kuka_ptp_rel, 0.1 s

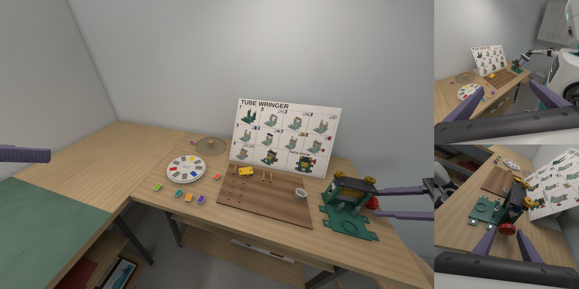R joints 75 72 -95 47 -28 81 -125, 490 -489 44, 31 71 -63, 95 -18 26, 57. L joints -29 57 83 127 -39 90 -12, 261 299 342, 44 -82 -38, -80 -54 25, 128. Torso joints 302. Base. Camera 157 9 488, 81 9 -58, 11 -99 0

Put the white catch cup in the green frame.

R: PTP_REL {A1 0.80, A2 0.17, A3 0.18, A4 -0.60, A5 -0.51, A6 1.08, A7 0.36}
L: PTP_REL {A1 0.01, A2 -0.04, A3 0.05, A4 0.04, A5 0.02, A6 0.02, A7 0.02}
